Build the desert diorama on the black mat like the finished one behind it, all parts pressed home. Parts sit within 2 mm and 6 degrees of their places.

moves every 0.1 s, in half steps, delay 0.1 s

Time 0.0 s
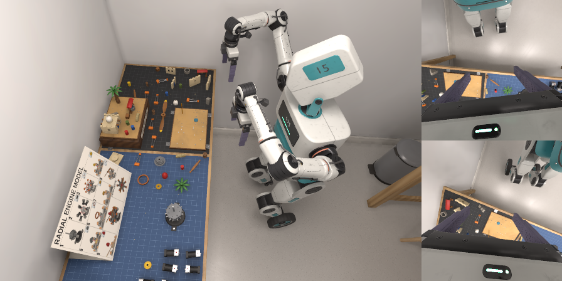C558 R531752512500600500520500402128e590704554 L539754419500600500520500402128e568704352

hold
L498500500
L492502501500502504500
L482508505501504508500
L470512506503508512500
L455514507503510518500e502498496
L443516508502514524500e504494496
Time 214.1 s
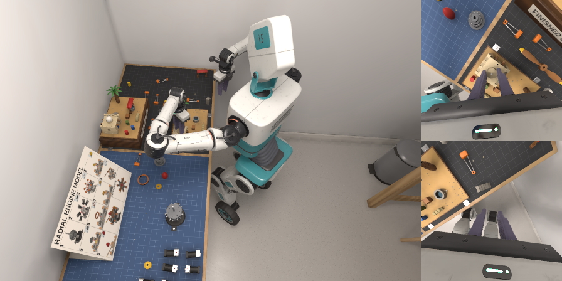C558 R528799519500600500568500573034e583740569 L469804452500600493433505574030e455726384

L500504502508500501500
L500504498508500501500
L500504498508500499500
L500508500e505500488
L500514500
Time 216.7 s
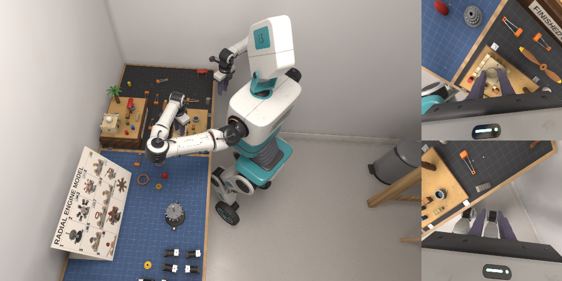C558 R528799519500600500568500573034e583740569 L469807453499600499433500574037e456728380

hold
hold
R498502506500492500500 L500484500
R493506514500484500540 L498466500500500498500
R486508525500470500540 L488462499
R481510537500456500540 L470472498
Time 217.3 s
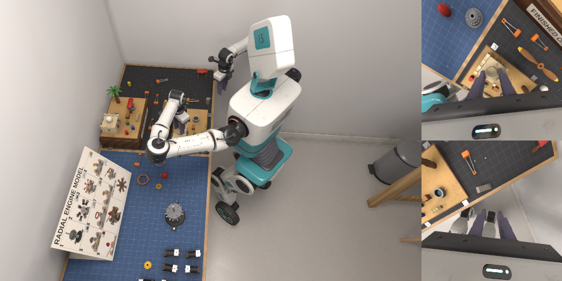C558 R527800521500600500561500579034e583740569 L469802452500600499433500574037e456727379

R477510546500446500540 L444484500
R474510550500440500525 L422492501
R472510552500436500500 L416498500
R472510554502434500500 L426500499
R472510554502434502500 L446502500502500502500
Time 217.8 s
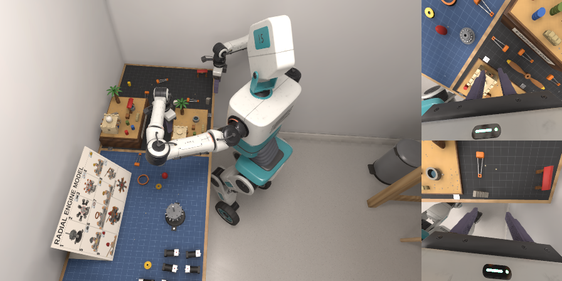C558 R520803534501600500512500599083e585743570 L452799452501600499433501574037e457728378

R472510554500434502500 L468502500
R472508554500434500500 L484502501
R472508554502434500500
R472506554502434500500
R472506552500434502500
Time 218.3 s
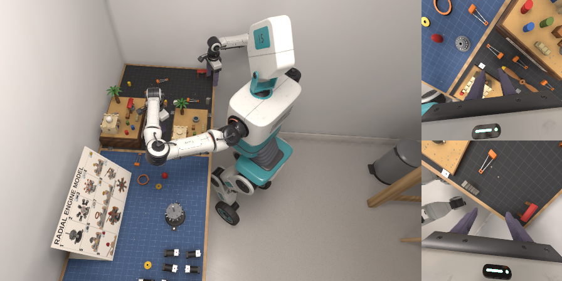C558 R512805548501600500452500588083e584745569 L445800452500600500433500574037e456729378

R472506552500434502500
R472506554502434500500
R472504554502434500500
R472502554502434500500
R474502554502434500500
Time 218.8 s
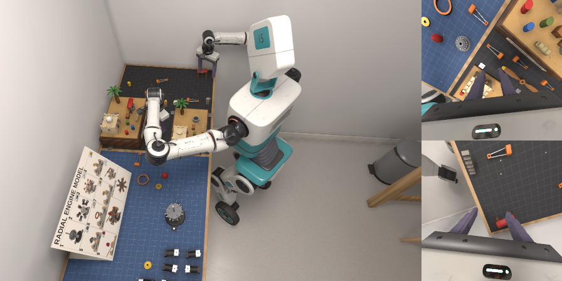C558 R505807563500600500410501544083e580746568 L445800452500600500433500574037e456729378

R474504550500436502500
R477504543500446502500
R482502535502458500500
R488500523502470500500
R493500516502482500500
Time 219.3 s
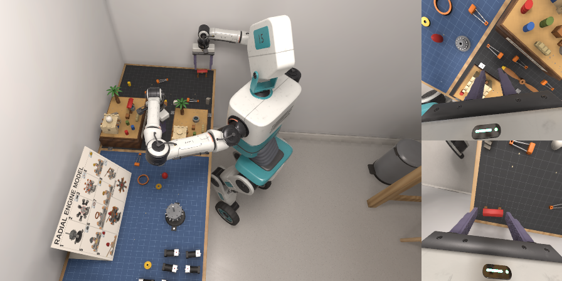C558 R499808575500600500400500496083e574745565 L445800452500600500433500574037e456729378

hold
R498500502500498500500
hold
hold
R500512498
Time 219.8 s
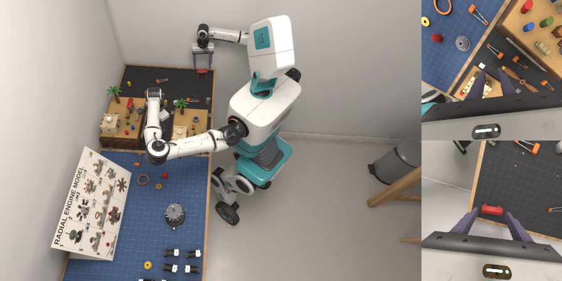C558 R498808576500600500400500491083e572745564 L445800452500600500433500574037e456729378

R500522498
R500530500
R500532500
R500526498
R500516498500500502482
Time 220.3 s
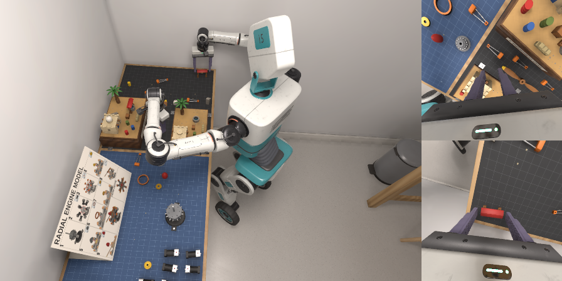C558 R498814576501600500400500491083e572748564 L445800452500600500433500574037e456729378

R500506500
R500502500500500500500
hold
hold
hold
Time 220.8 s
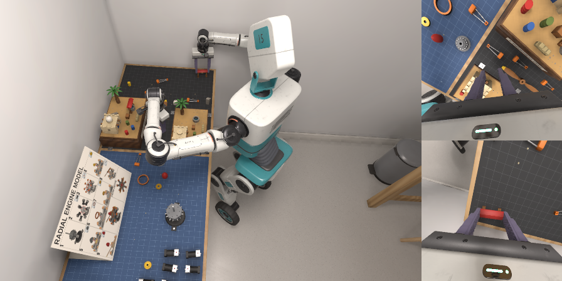C558 R498816576500600500400500491066e573749564 L445800452500600500433500574037e456729378

R500496500500500500497
R500478500
R500456498500498500496
R505442484500494500508
R510440467500486500500
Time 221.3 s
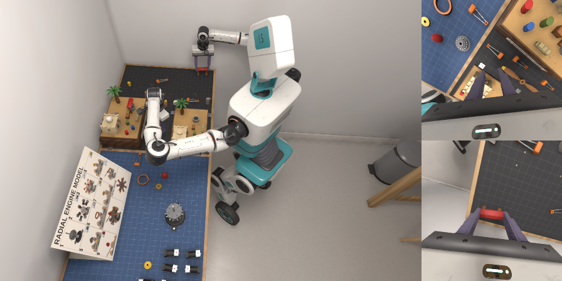C558 R498809575500600500401500490065e573747565 L445800452500600500433500574037e456729378

R516448445500476500500
R521460423500466498500
R521470405500458498500
R519478393498454498500
R514486389498452500500
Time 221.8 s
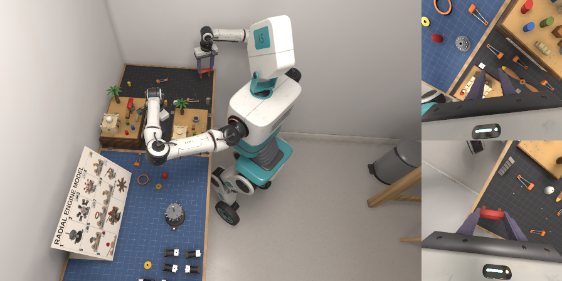C558 R503798556500600501408500461066e577741566 L445800452500600500433500574037e456729378

R508492390498452500500e483488491
R502498390498452498500e467490484 Le502494500
R496500389498452498500
R488504391498452500500
R481508392500452500500
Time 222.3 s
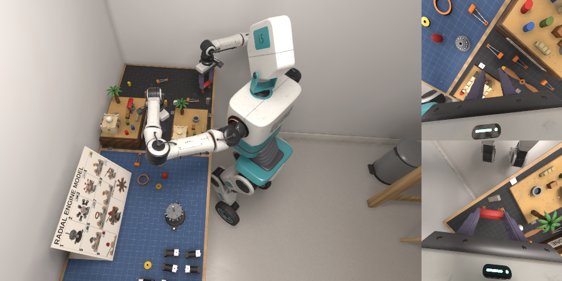C558 R504796523500600500438500422066e567739561 L445799453500600500433500574037e456728378

R477510394500450500500
R471512394500452500500 L500500498
R465516397498454500500
R463518403498456500500
R466520419500462502500
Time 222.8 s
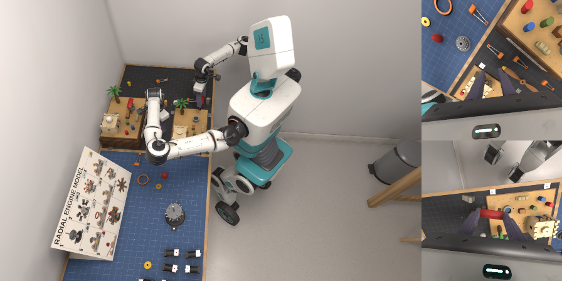C558 R497799497501600500474500403066e553740549 L445800452500600500433500574037e457729378

R470520436500470502500
R479520458498480502500
R488520477498490502500
R495518490500496500500
R498514498
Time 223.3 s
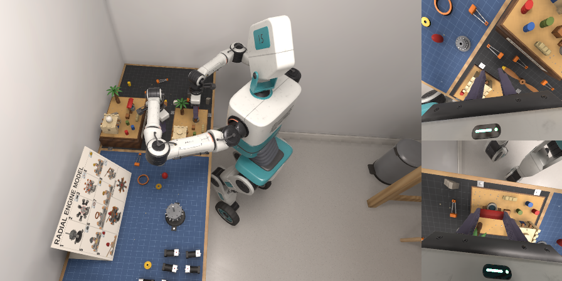C558 R491805484500600500495500400066e543743538 L445800452500600500433500574037e457728378

hold
R500502502
R500500500
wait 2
R500506500
R500514500498500500500
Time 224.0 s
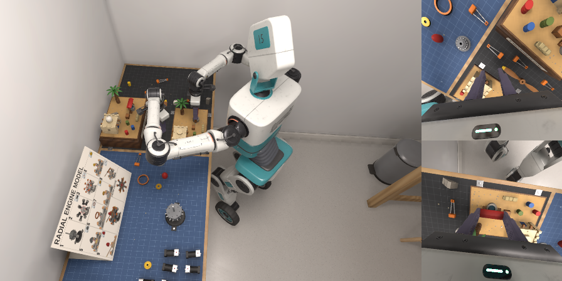C558 R491806484500600500495500400066e543744538 L445800452500600500433500574037e457729378

R500518500
R500516502
R500516500500500498500
R500514500
R500512500
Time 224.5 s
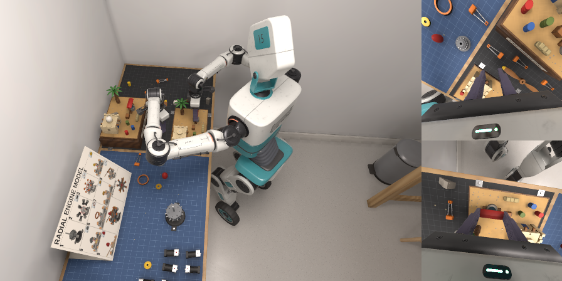C558 R491811484501600499495499400066e543746538 L445800452500600500433500574037e457729378

R500510500
R500508500
hold
hold
R500500500
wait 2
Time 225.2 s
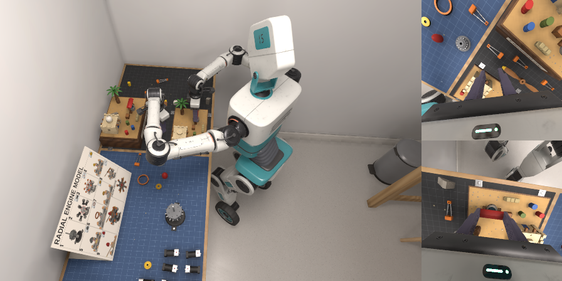C558 R491812484501600499495499400066e543746538 L445800452500600500433500574037e457729378

hold
R500502500500500500511
hold
hold
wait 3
R500494500
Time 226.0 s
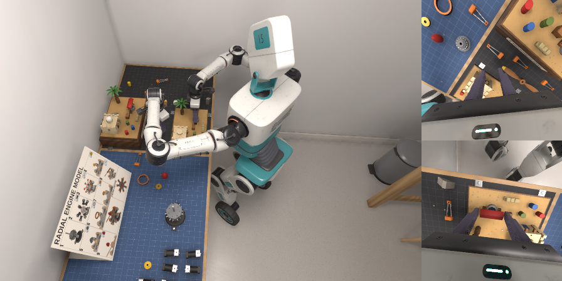C558 R491812484501600499495499400077e543747538 L445800452500600500433500574037e457729378

R500482500
R500474500
R500478500500500502500
R500486500502500502500
hold
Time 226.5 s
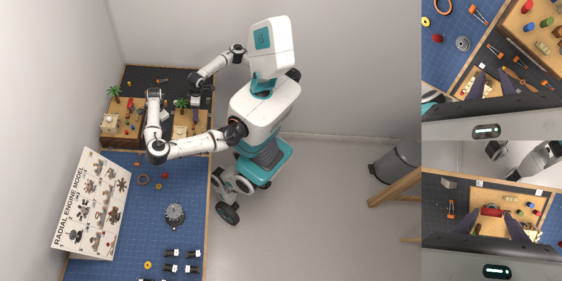C558 R491807484500600499495499400077e543744538 L445799452500600500433500574037e457729378

R500498500
R500500500500500500467
hold
hold
hold
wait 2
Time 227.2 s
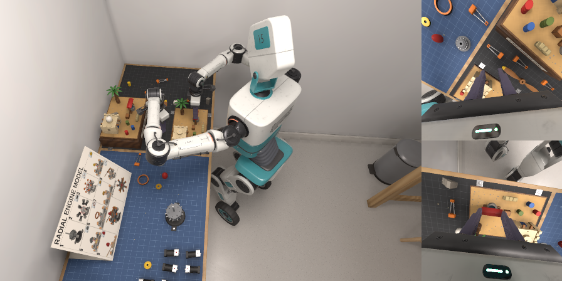C558 R491807484500600500495500400047e543744538 L445800452500600500433500574037e457729378

hold
R500504500
R500508500
R500514500
R500520500
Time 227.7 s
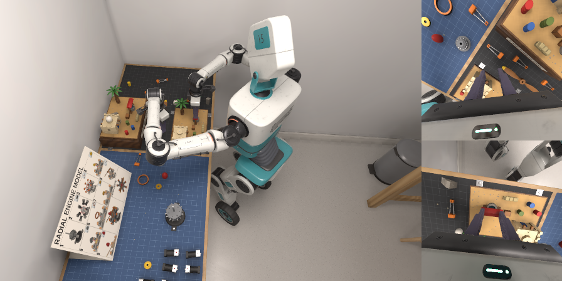C558 R490808484500600500495500400044e543744538 L445800452500600500433500574037e457729378

R500528500
R502536500
R502536502
hold
R500524502
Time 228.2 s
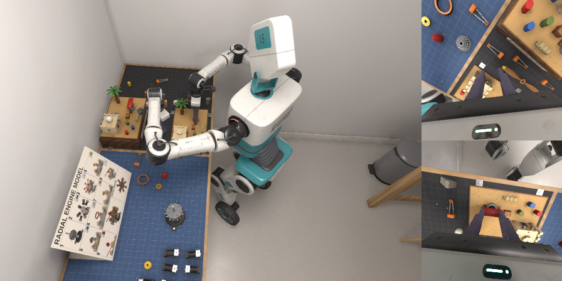C558 R491808484499600500495500400044e543745538 L446799452499600500433499574037e457728378

R500506502
R500498500
R500492500
R500490500
hold
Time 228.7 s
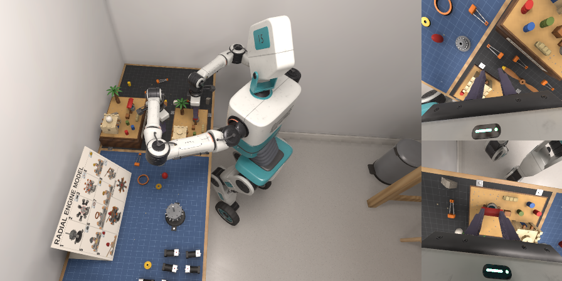C558 R491807484500600500495500400044e543744538 L445799452500600500433500574037e457729378

hold
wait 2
L500500502
R500494500 L503496514500504500500
R502486502 L506492530500508500509
R509480509500506500500 L512486553500512500500
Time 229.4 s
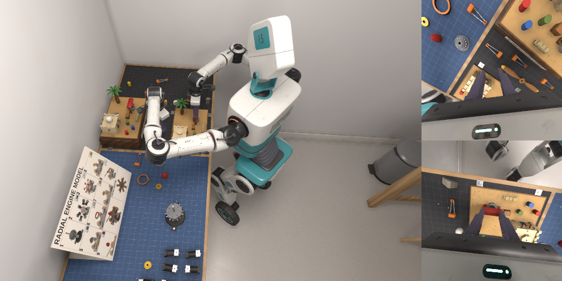C558 R491806484500600500495500400044e543743538 L446799454500600500434500575037e456728379

R519480519500512500500 L515482573500516500500
R534478532500520500500 L518480591500520500500
R549476546498526500500 L521480602500524500500
R560474554498532500500 L523480604500524500500e499472602
R566472561500538500500 L523482604502524500500
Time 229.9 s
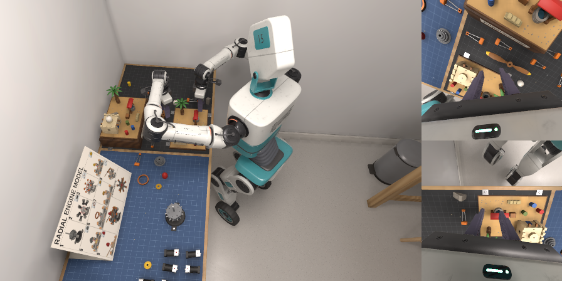C558 R501799494499600500475499403044e552740549 L451793480500600499451501587046e453720405

R568468563500540498500 L521484604502524500500
R568464563500538498500 L521490604502524500500
R568460563500538498500 L521498602502522500500
R568456563500538498500e581464544 L519506596502522500500
R568452563500538498500e588456538 L514518581502518502500
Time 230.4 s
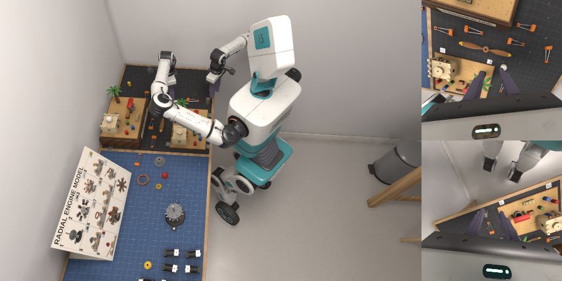C558 R518790510499600500445499417044e568737561 L456791505501600499469501595046e456719427

R568448563500540498500e588460530 L512532563502514502500
R568442563500540498500e591466524 L507550541502510500500
R568438563500538498500e595456515 L502566524502506500500
R568434563500538498500e598460509 L499572510
R568432563500538498500e596462501 L500570502
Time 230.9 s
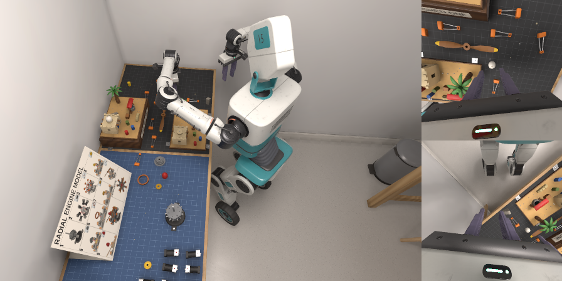C558 R536775527499600500418499442044e593726569 L459804518500600500479500598046e460726443

R568432561500538498500e591468494 L500556500
R562434558500536498500e583468488 L500536500
R553440548500530498500e569466483 L500516500
R542446537500524498500e553468482
R526460524500516498500e533474484
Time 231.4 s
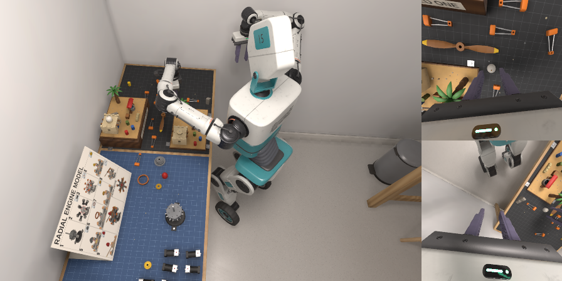C558 R552757542499600500404499471044e617717567 L459815518500600500479500598046e459732444

R515474515500508500500e519484489
R507488509
R502496502 L500500500
hold
hold
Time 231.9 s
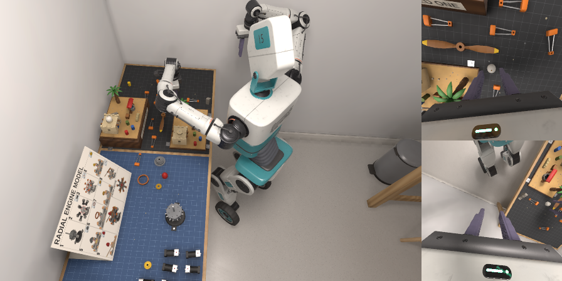C558 R555752545499600500403499477044e623713565 L459815518500600500479500598046e459732444

L500510500
L500520500
L500532498
L500540498
L500538500
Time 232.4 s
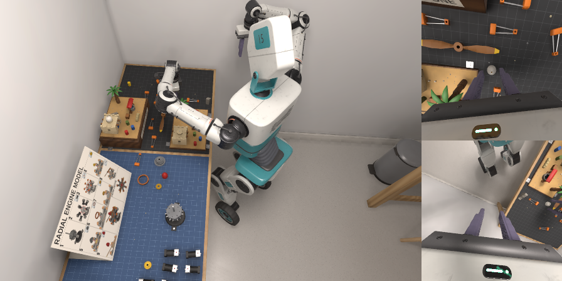C558 R555752545500600500403500477044e622713565 L459820517500600500479500598046e459733444

L500528502
L500518500
L498512500
hold
hold
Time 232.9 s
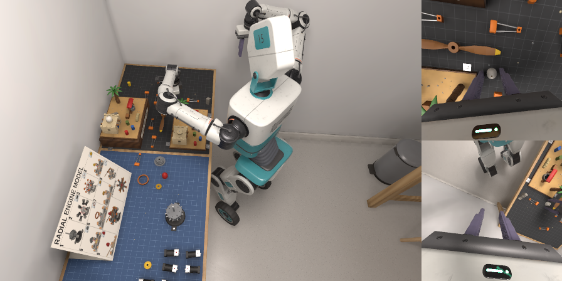C558 R555752545500600500403500477044e622713565 L458826518500600500479500598046e459737445

L502500500500500500475
hold
hold
hold
hold
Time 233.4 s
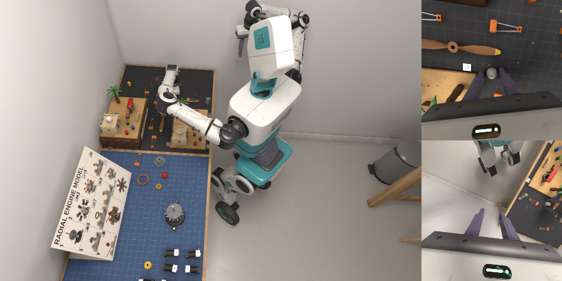C558 R555752545500600500403500477044e622713565 L459826518500600500479500598029e459737445

hold
L500496500
L500478500
L500458500
L500438500
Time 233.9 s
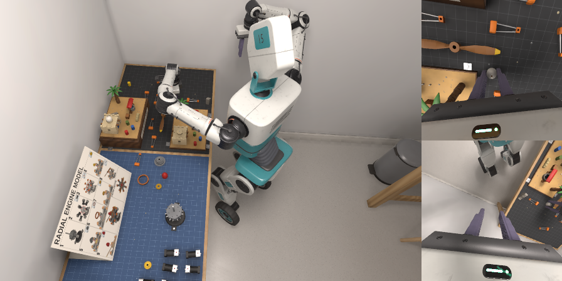C558 R555752545500600500403500477044e622713565 L459821518500600501479499598029e459735444

L500426500
L500418498
L500414496498502500500
L503416486498506500500e507452486
L506420470498510500500e500454470
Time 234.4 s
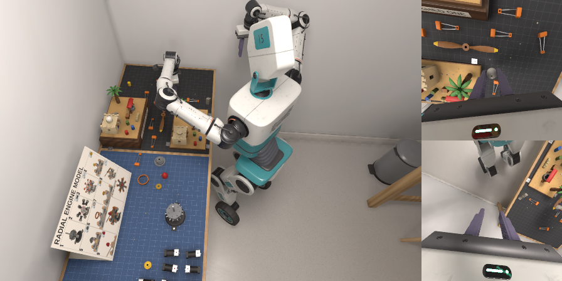C558 R555752545500600500403500477044e622713565 L459799516500600500481500598029e460724441

L510434447500518500500e488464447
R500500500 L511448429500526500500e481472428
L514466411498530500500e480480414
L517480401498534498500e480490406
L517496395498536498500
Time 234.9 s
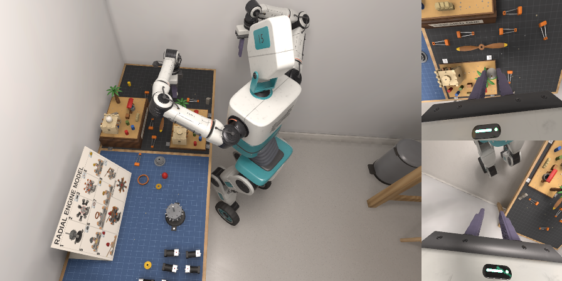C558 R555752545500600500403500477044e622713565 L462787499499600501501500600029e456717426

L517508395498536498500
L517518395498536500500
L517524397498536500500
L517530399498536500500
L517536403498534498500
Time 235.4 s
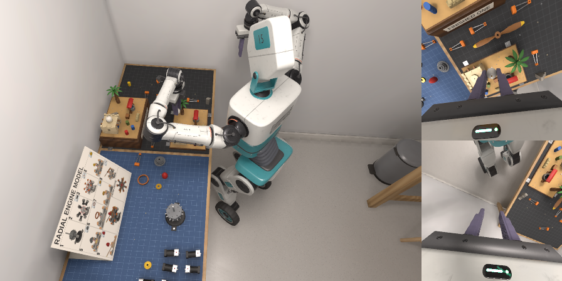C558 R555752545500600500403499477044e622713565 L467790471499600501534500594029e453721399

L514536419498528498500
L510534437498522500500
L507532458498514500500
L506528476498508500500
L503520490
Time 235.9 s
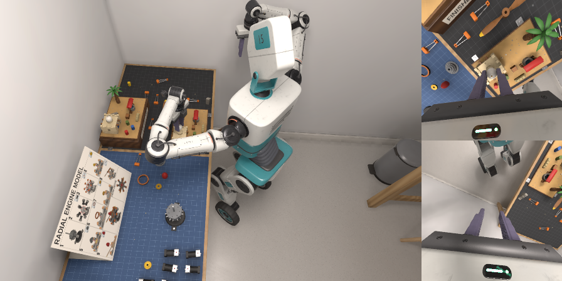C558 R555752545500600500403499477044e622713565 L470799453500600500553500585029e455730380

L500512496
L500506500
hold
hold
L500500500
hold
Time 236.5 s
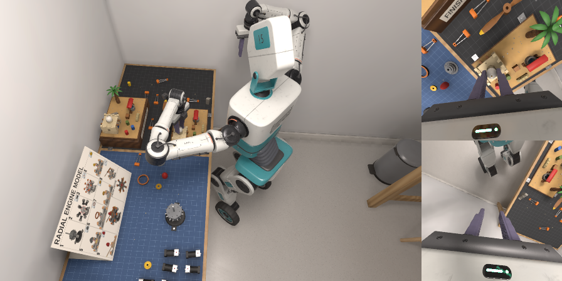C558 R555752545500600500403500477044e622713565 L470802453500600500554500584029e455732379

L498504500e500496498
L498508500e500496494
L498510500
L500514500
L500520500
L500522500
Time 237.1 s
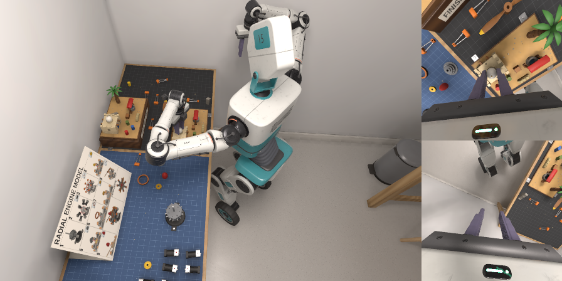C558 R555752545500600500403500477044e622713565 L469804453500600500554500584029e455732379

L500524500
L500530500500500498500
L500528500500500498490
L500524500
L500512500
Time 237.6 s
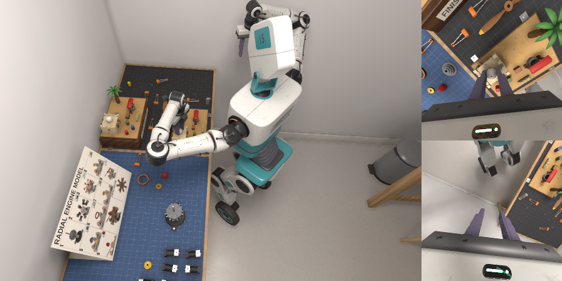C558 R556752545499600500403499477044e622713565 L469806453499600500554500584029e455732379

L500504500
L500502500
hold
hold
L500500500
L500500500500500498511
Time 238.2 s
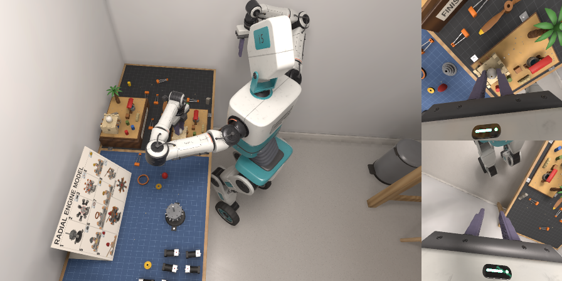C558 R555752545500600500403500477044e622713565 L469806453500600500554500584029e455732379

hold
hold
hold
hold
hold
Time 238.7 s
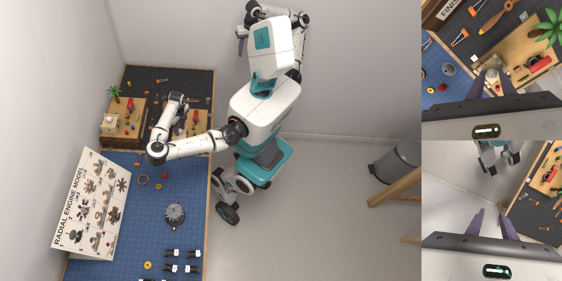C558 R555752545500600500403500477044e622713565 L469806453500600500554500584040e455732379

L500498500
L500486500
L500470500
L500460500
L502456502500502500500
L507458513500508500500
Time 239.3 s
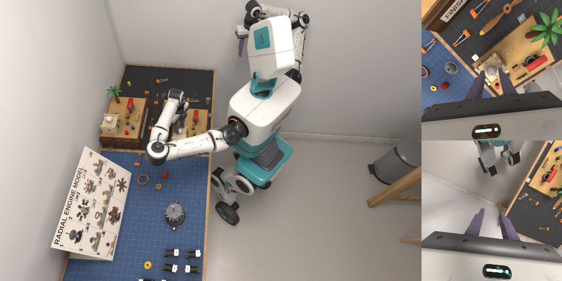C558 R555752545500600500403500477044e622713565 L469800452500600500554500584040e456731378

L516464527500514500496e496470532
L527470548500524500500
L537478567500534500500
L546484583500542500500
L552488592500546500500
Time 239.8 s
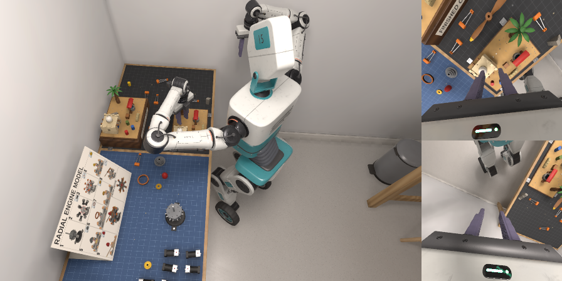C558 R555752545500600500403500477044e622713565 L475791462500600500568500573040e454723390

L554496594500548500500e502474612
L554502594502548500500e510482611
L554510594502548500500e515494607
L551520596502550500500e521506608
L551534596502550498500e527516606
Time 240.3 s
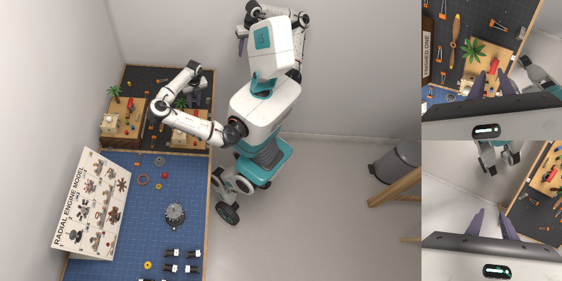C558 R555752545500600500403500477044e622713565 L489790488500600499593501536036e455718422

L552546594502548498500
L550554592502546500500
L548556590502544500500
L541552575502538500500
L530546558502530500500
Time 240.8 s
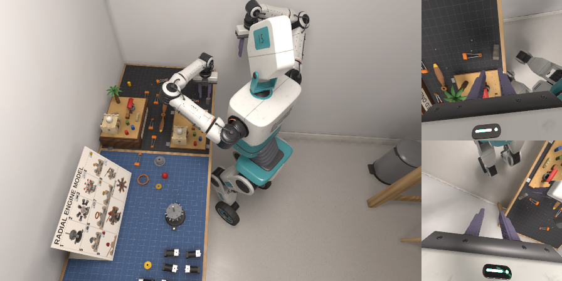C558 R555752545500600500403500477044e622713565 L504802513500600499600500492036e465725450

L517536537502520500500
L508524523504510500500
L503510510502504500500
hold
L500500500
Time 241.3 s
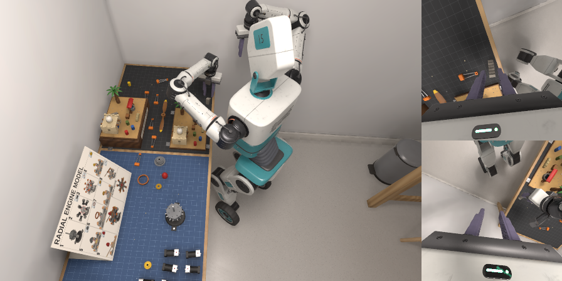C558 R555752545500600500403500477044e622713565 L509810522500600499597500475036e470731459

hold
L500502500
L500512500
L498524500
L498540500
L500550500
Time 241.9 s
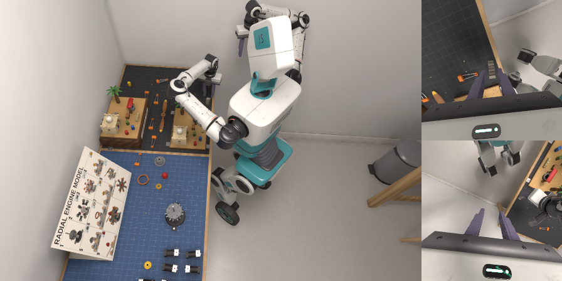C558 R555752545500600500403500477044e622713565 L509813522500600500597500475036e470732459

L500548498
L500540500
L500526500
L500514500502500500476
L500506500
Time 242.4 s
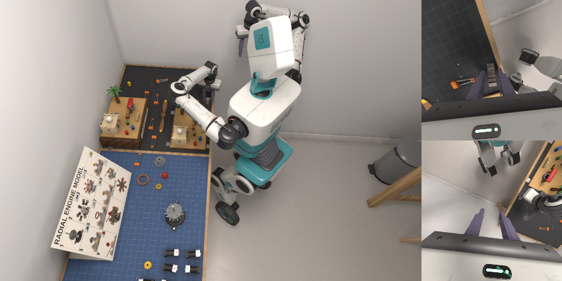C558 R555752545500600500403500477044e622713565 L509824522500600499597500475036e470738461

hold
hold
hold
hold
L498496498
L499478486
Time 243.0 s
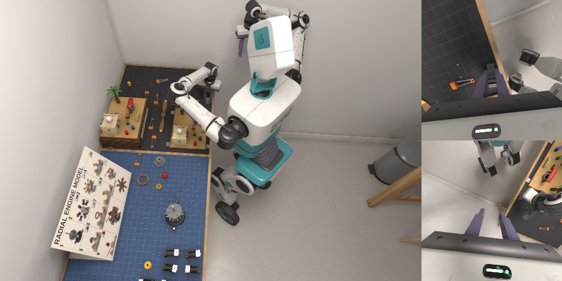C558 R555752545500600500403500477044e622713565 L509825522500600500597500475020e470738460

L498456472500498500500
L494436449498496500500
L487428431498494500500
L479426420498492500500e465444429
L474428414498492500500e465452421
